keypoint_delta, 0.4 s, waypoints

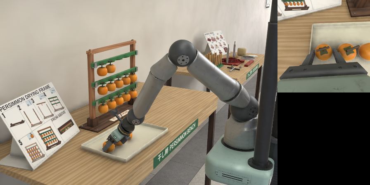R -138 681 1382, -56 77 31, 48 -1 88, 62. Base. Camera 714, 0 29 96, 100 0 0

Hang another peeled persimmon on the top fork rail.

R496504502503500506497500494 B500500500
